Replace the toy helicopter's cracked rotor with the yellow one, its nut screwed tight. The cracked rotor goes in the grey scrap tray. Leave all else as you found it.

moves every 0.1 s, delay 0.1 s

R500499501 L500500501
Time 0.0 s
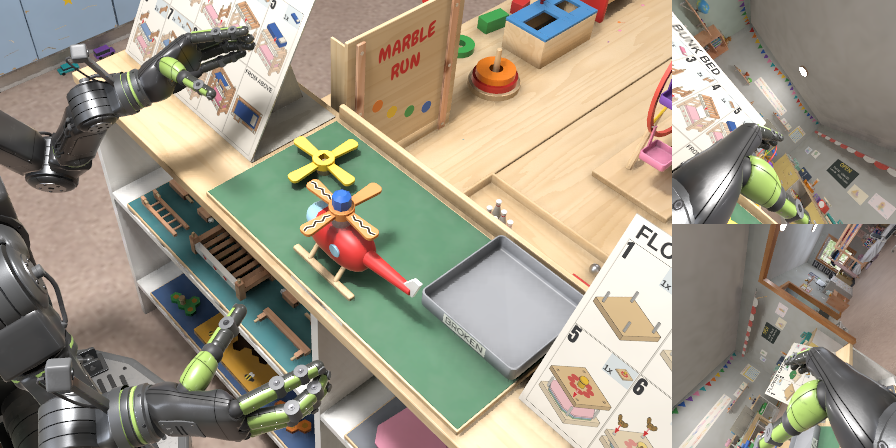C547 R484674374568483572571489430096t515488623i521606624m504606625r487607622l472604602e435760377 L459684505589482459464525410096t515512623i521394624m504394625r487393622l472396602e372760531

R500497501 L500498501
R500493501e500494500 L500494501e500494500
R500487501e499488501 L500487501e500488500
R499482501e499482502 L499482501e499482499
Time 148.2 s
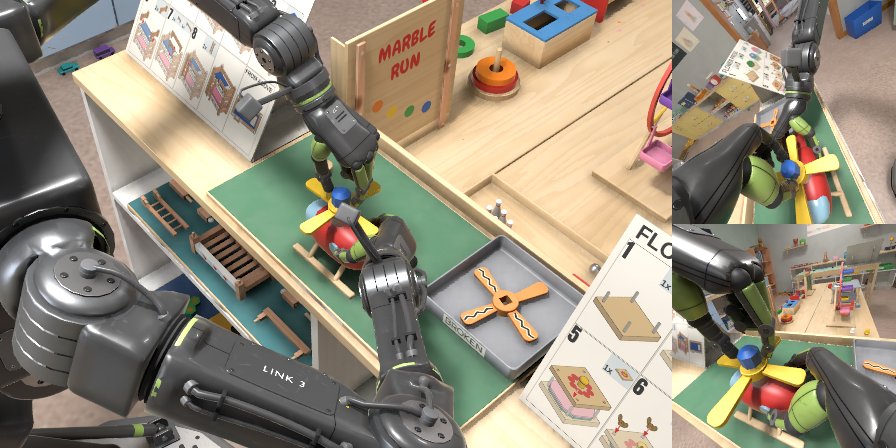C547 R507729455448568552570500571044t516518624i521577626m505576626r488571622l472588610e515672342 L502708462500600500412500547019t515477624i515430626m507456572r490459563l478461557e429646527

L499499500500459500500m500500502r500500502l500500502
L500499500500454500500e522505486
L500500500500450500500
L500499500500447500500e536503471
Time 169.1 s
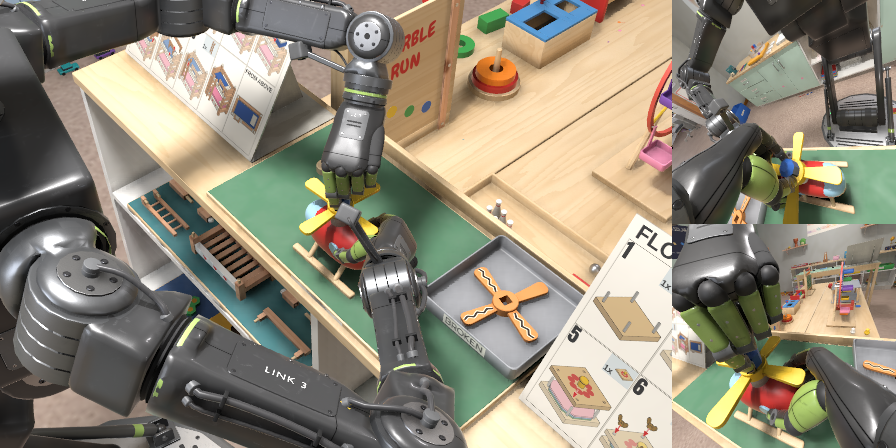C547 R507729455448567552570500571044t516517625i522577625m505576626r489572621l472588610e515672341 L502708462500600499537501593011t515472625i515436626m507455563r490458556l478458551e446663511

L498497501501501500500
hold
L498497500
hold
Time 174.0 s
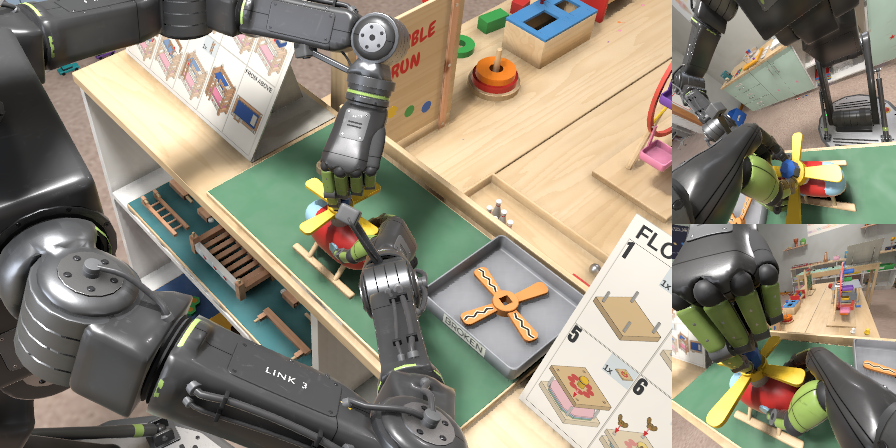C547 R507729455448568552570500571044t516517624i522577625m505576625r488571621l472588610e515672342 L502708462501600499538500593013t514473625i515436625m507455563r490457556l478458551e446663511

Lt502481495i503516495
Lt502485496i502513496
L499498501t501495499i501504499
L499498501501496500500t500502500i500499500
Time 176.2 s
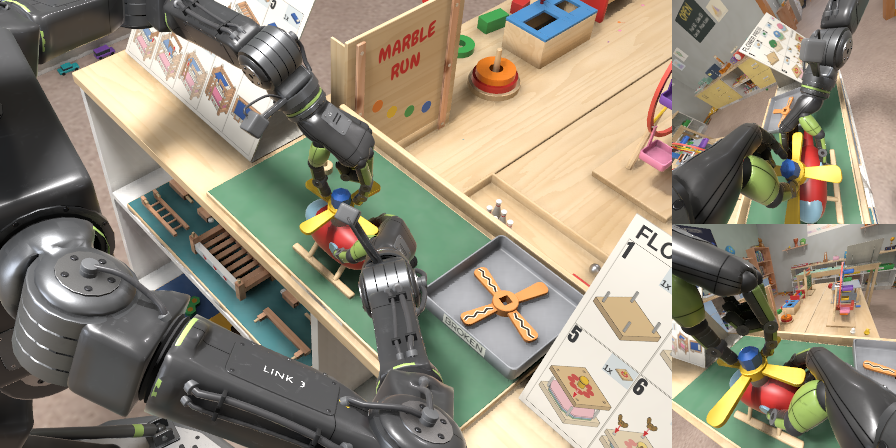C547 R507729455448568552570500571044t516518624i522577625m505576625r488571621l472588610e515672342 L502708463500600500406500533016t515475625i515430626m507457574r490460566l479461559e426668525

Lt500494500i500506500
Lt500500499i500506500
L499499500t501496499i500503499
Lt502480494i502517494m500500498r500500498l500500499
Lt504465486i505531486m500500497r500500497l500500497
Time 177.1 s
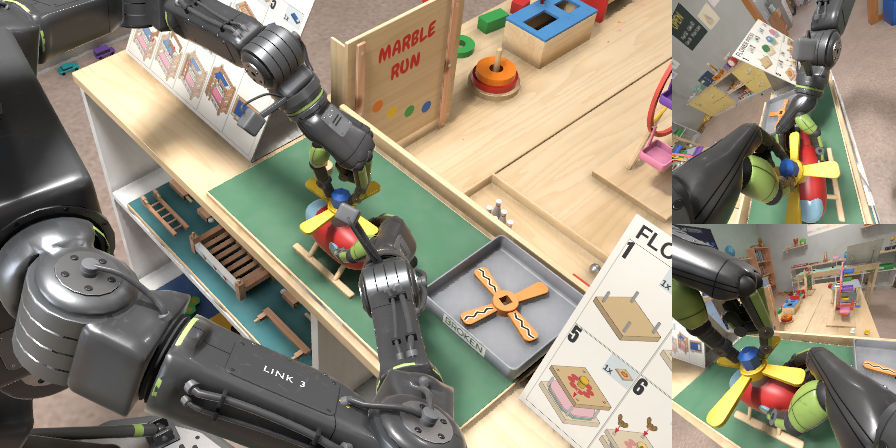C547 R507729455448568552570500571044t516518624i522577625m505576625r488571621l472588610e515672342 L502709462500600501413500550009t514470624i515436625m507456570r490460562l479460556e426667526

L500497499499523500500m500500497r500500497l501499498
L499496499500519500500t506460480m500500497r500500497l500500498
L499496499500518499500t506464483i507534483m500500497l500500498
L500497499500518499500t505468487i506530487m500500497r500499497l500500498
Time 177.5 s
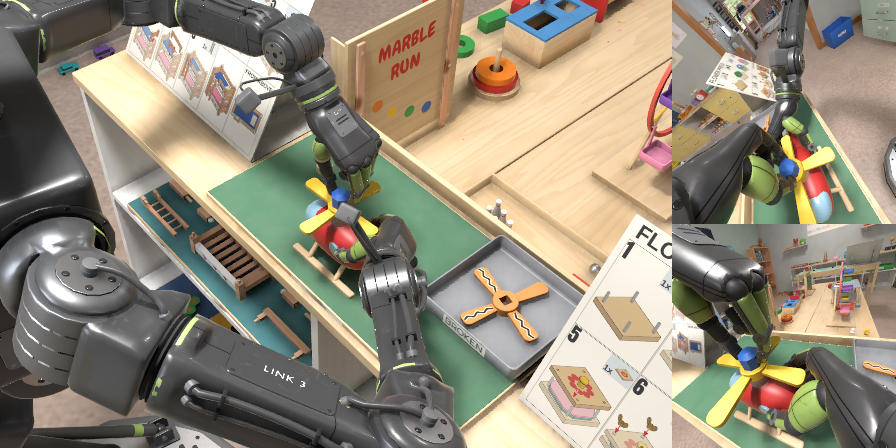C547 R507729455448568552570500571044t516517624i522577625m505576625r488571621l472588610e515672341 L502709462501600500435501576009t516470624i515436625m507456566r491460559l479460553e427667525

L500497499500517500500t503472489i505526489m500500497l500500498
L499497499500517500500t502468487i506530487l500499498
L499497499500518500500t502464484i507534484m500499498r499499499
Rt496534490 L499497499500518500500t502461481i508537481l500499499
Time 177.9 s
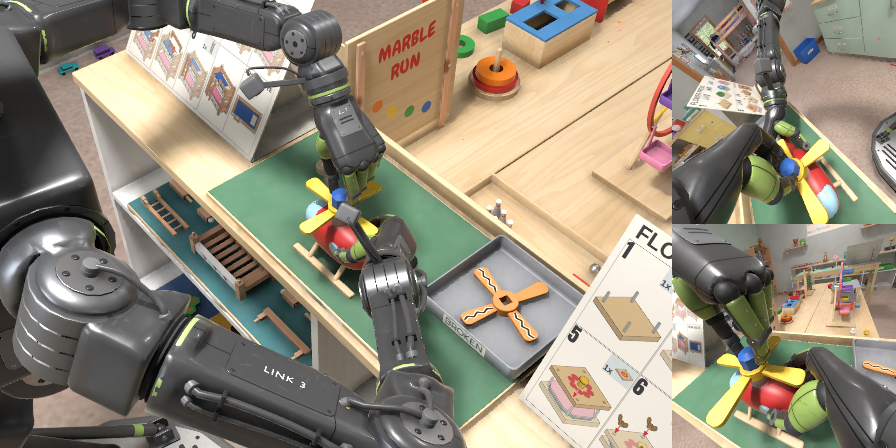C547 R507729455448568552570500571044t516517624i522577625m505576625r488571621l472588610e515672341 L503709462501600500457500590010t518470624i515436625m507456563r490459557l479459551e430668523

L499497499500518500500i508537480r499498499
L499497499500518500500
L499497499500518500500t500461480
L499497499500513500500
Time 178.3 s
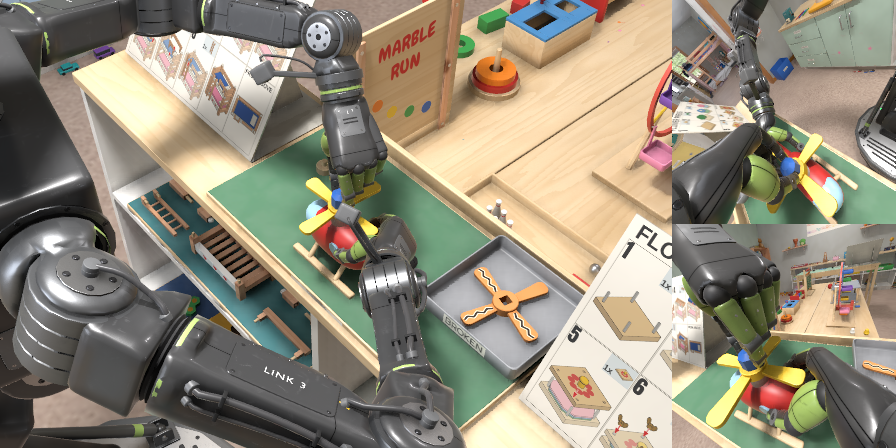C547 R507729455448568552570500571044t516517624i522577625m505576625r488571621l472588610e515672341 L503709462501600500478500598009t520470624i515436625m507455563r490457556l478458551e434669520

L499497499500506500500t497461481i508538480
hold
hold
L498497499500503500500
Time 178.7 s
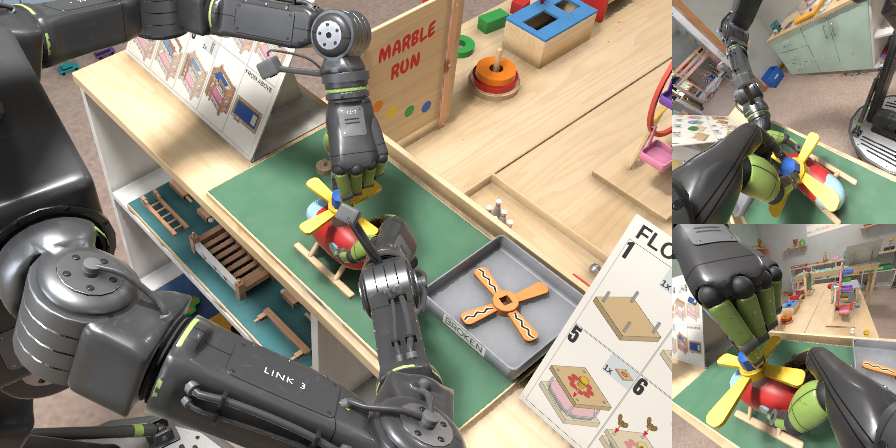C547 R507729455448568552570499571044t516517624i522577625m505576625r488571621l472588610e515673341 L503709462501600500483500599009t521470624i515436625m507455563r490457556l478458551e435669519

L498497499500506500500t495461481
hold
hold
hold
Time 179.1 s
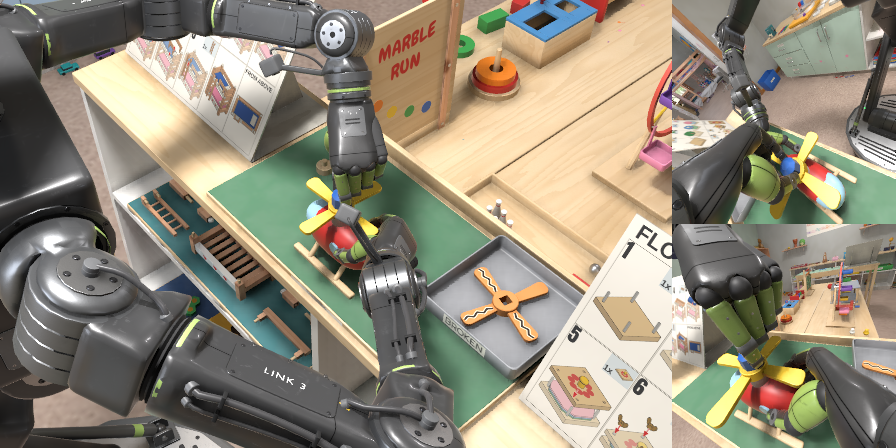C547 R507729455448568552570499571044t516517624i522577625m505576625r488571621l472588610e515673341 L503709462501600500487500599009t520470624i515436625m507455563r490457556l478458551e436669518

L498497499500504500500t494462481i507539479e505495498
L498497499500506500500
L498497499500505501500
hold
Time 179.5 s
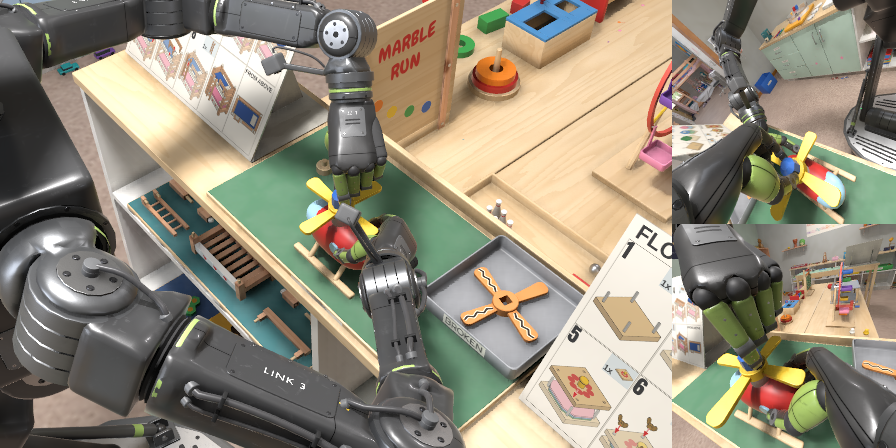C547 R507729455448568552571499571044t516517624i522577625m505576625r488571621l472588610e515673341 L503709462501600500493500600009t519470624i515436625m507455563r490457556l478458551e437668518

hold
L498497499500504500500t494462481
L498497499500507500500
hold
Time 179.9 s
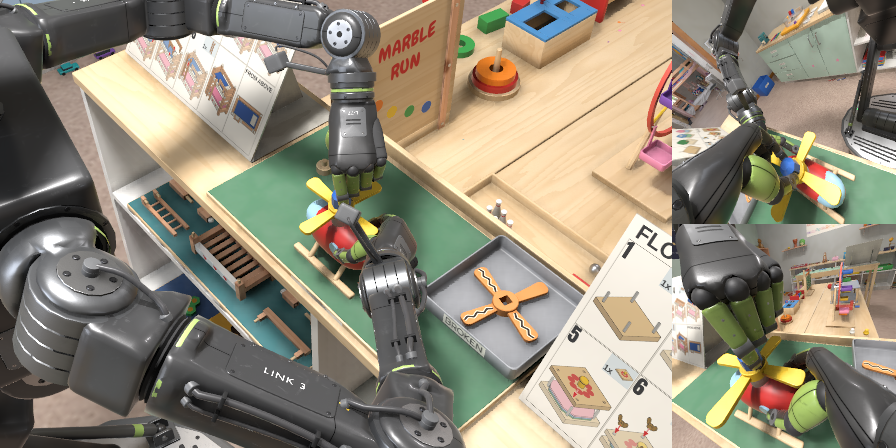C547 R507729455448568552571499571044t516517624i522577625m505576625r488571621l472588610e515673341 L503709462501600499498501600009t519470624i515435625m507455563r490457556l478458551e438668517

hold
L498497499
Lt492462481i507539478
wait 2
L498497499500505500500
L498497499500507500500
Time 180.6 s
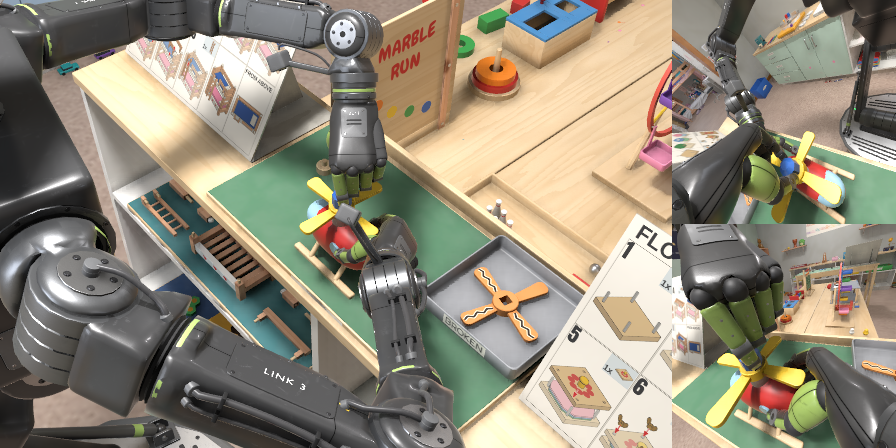C547 R508729455448568552571499571044t516517624i522577625m505576625r488571621l472588610e515673341 L503709462501600499499501600009t519470624i515435625m507455563r490457556l478458551e439668516

Rt495534490m501490498
L498497499500503500500
Lt490462481i507540478
hold
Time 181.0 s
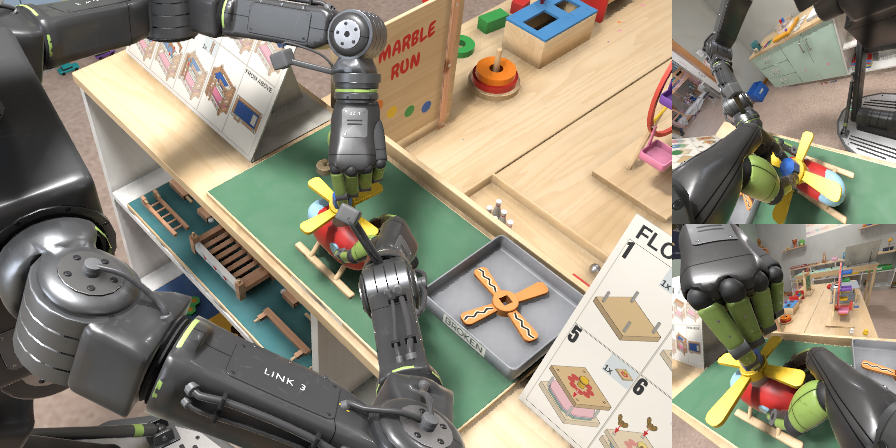C547 R508729455448568552571499571044t516517624i522577625m505576625r488571621l472588610e514673341 L503709462501600499504501600009t519470624i515435625m507455563r490457556l478458551e439668516

hold
R499500499t496518497i499490499m500495499r500499500 L497497499501494500500t495480493i504522492
R500496499500500500500t499500500i500499500m500499500r500500501l500501500 L497497499501487501500t501500500i500501500
Rt500498500i500502500m500502500r500502500l500502499 L497498500500484501500t501502500i500498500
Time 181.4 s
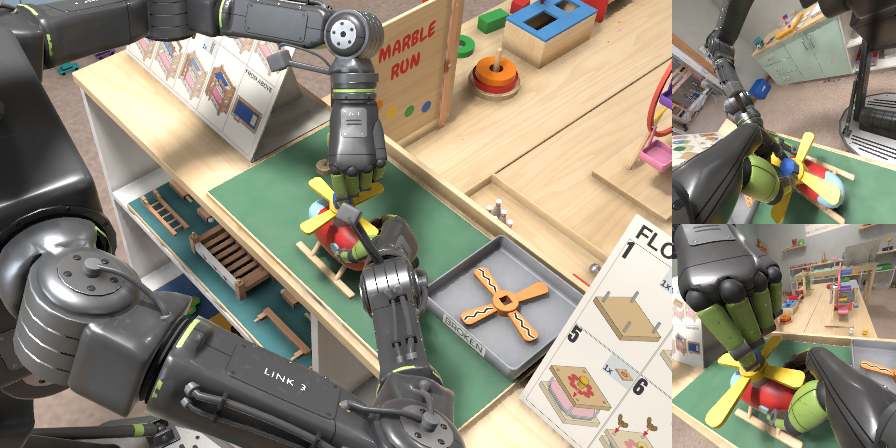C547 R508728455449568553571500570046t516516625i522577626m505576625r488571622l472588610e514673340 L503709462501600500494500600011t518471624i515435625m507455563r490457556l478458551e437668517

R498498500t501497500i500505500m500505500r500504500l500504499 L497498501500484500500t501504500i500496500
R498498500t500490500i500511500m500511500r500512500l500509496 L497499501500485500500t500511500i500490500m500501503r500501502l500501501
R499496500t500479499i500522499m500522499r500519501l500513494 L497498501500487500500t498525499i500478500m500501506r501503503l500502505
R502488495t499478499i499516501m500521500r500523501l500512494 L498489502500492500500t497522500m499500507r500502506l500501504
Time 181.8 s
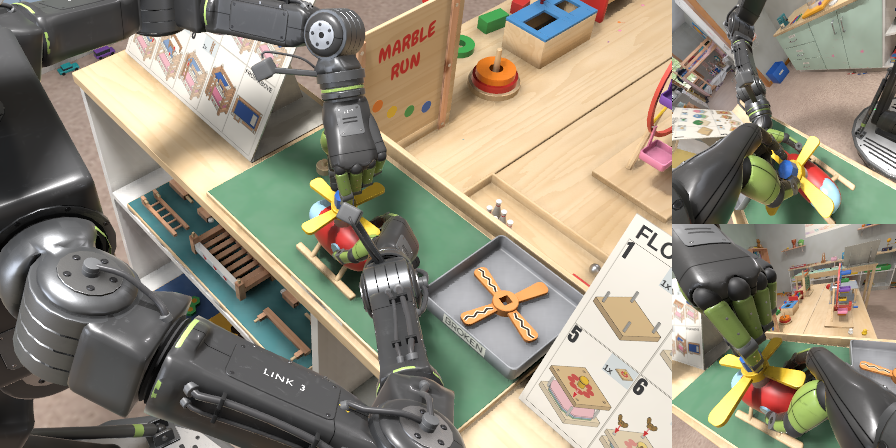C547 R508728454448568553571499570068t516506625i522589626m505588626r488583622l472596606e515672340 L502708462500600500472500596027t518482625i515423626m507456565r490459557l478459552e433668521

R505478490499499499500t499486499i499510500r500520499l500506497 L498480505501497498500t497514500m499500506r500501504l501502504e497487506
R508467487i499504500m499505500l500502499 L493479517503499494500m500500506r500500503l501501504
R510459485l500499501 L487484530506500489500t499500500r500500502l501501504
R510455482l500498502 L484488541508500485500m500500503r500500502
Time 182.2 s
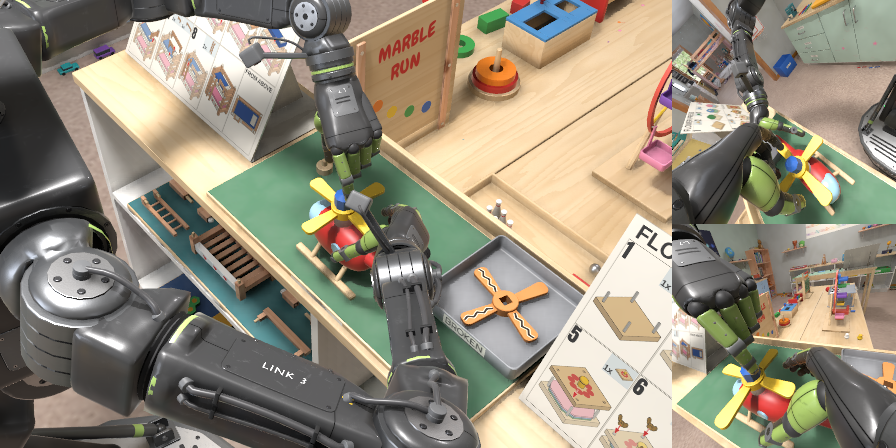C547 R512715449448568552570499571095t515492624i521601626m504602625r488602621l472603603e516658336 L500701469509599505469498595048t515496625i515411625m507456573r490460562l479461558e426663526

R507453479l500499501 L482492545508500484500r500500502
R503454476 L482493546508500484500r500500502l500500501
R499456474e484483470 L483493546509500484500r500500502
R498460475 L483493545509500484500r500500502
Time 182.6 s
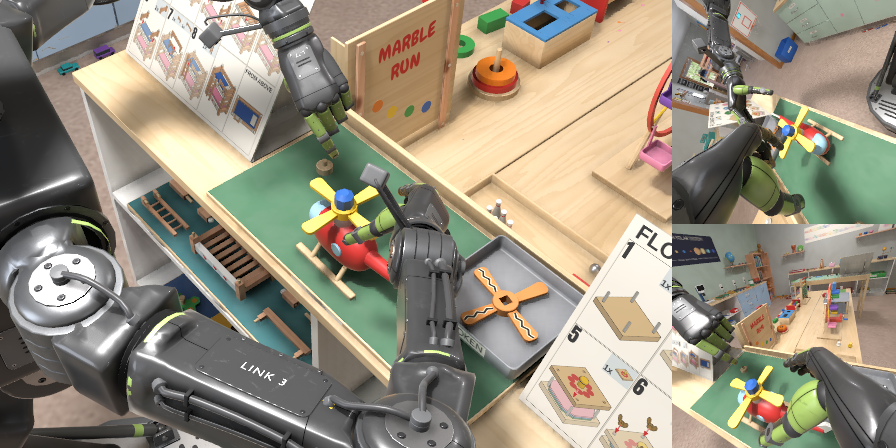C547 R514696439449568552571499571095t515492624i521601626m504602625r488602621l472602604e511647324 L494697489533593517468494595047t515496624i515411625m506456574r490460565l479461559e406662534

R498465478 L483494545509500484500
R499475483 L485495542509500485500e454493506
R499483489 L487495537507500487500
R499490495 L490496528505500490500
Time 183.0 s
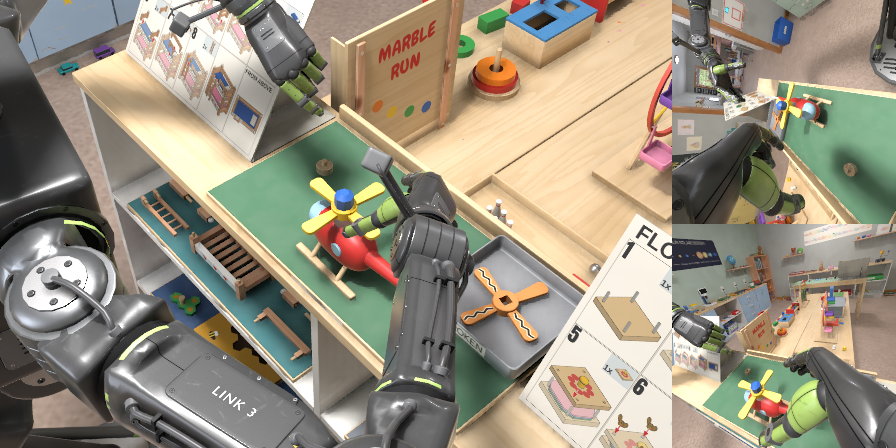C547 R514685431448568552570499571095t515492624i521601626m504602625r488602621l472602604e506645316 L488694507552581528466490594047t515496624i515411625m506456574r490460566l479461559e387660537

L493497519504500493500
L497498509
hold
hold
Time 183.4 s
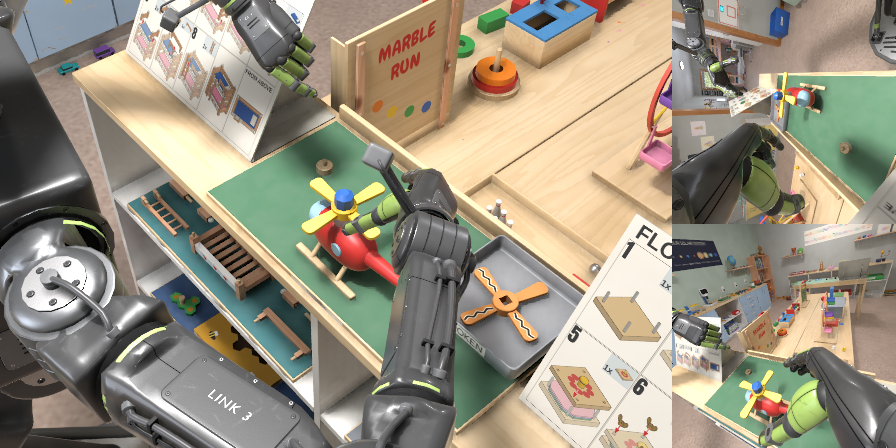C547 R514684431448568551570500571095t515492624i521601626m504602625r488602621l472602604e506645315 L487694513557576530466489593047t515496624i515411625m506456574r490460566l479461559e381660537

hold
R499499499
hold
L499499499
L499499498
hold
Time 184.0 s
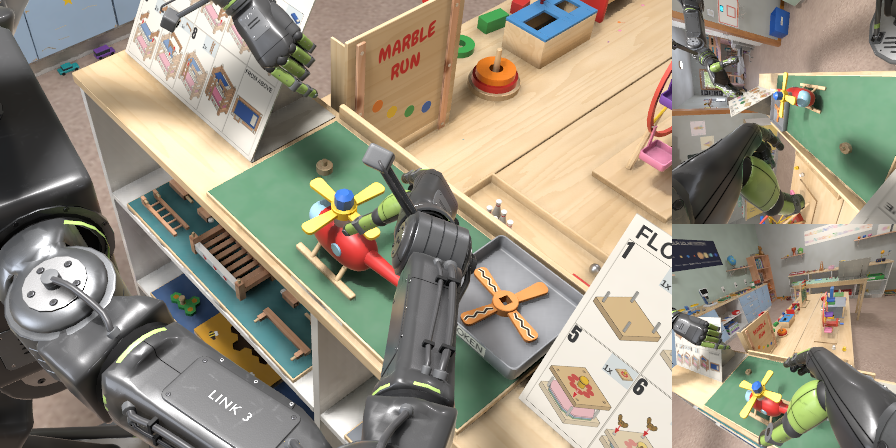C547 R514684431448568551570500571095t515492624i521601626m504602625r488602621l472602604e505645315 L487694512557577530466489593047t515496624i515411625m506456574r490460566l479461559e382660537

hold
hold
hold
hold
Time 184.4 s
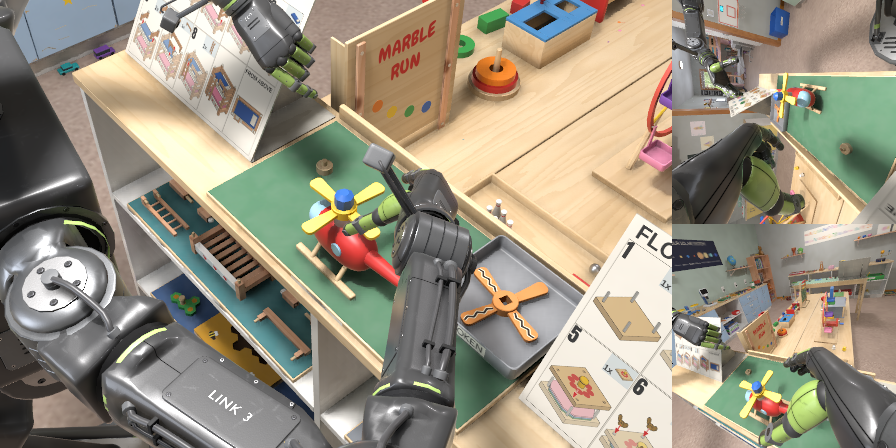C547 R514684431448568551570500571095t515492624i521601626m504602625r488602621l472602604e505645315 L487694512557577530466489593047t515496624i515411625m506456574r490460566l479461559e382660537

hold
hold
hold
hold
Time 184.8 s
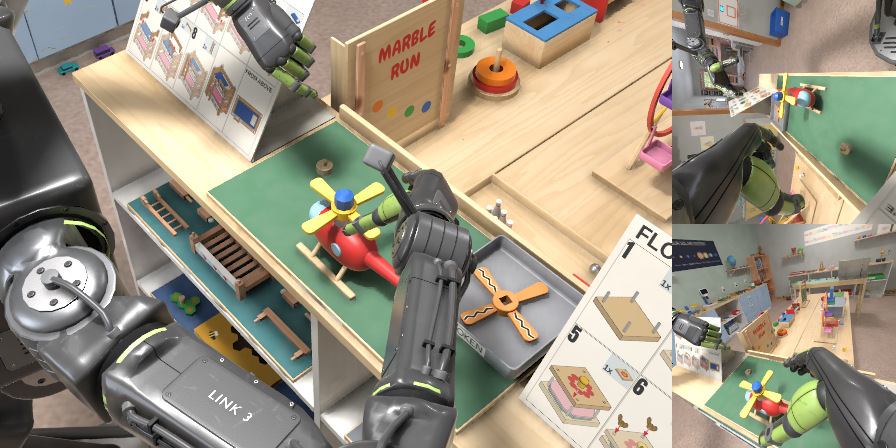C547 R514684431448568551570500571095t515492624i521601626m504602625r488602621l472602604e505645315 L487694512557577530466489593047t515496624i515411625m506456574r490460566l479461559e382660537

done
